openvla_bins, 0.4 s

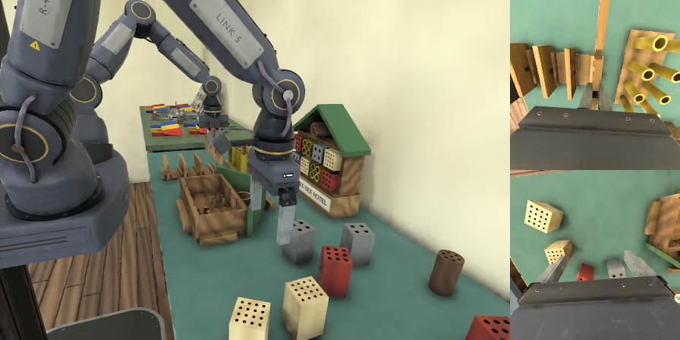R 24 88 520, -5 93 35, -37 -35 86, 110. L -164 -97 1117, -4 93 35, 93 -9 36, 9. Base. Camera 1201, 4 -94 -35

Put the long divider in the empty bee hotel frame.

128 128 128 128 128 128 255 134 112 76 128 128 128 0 128 128 128
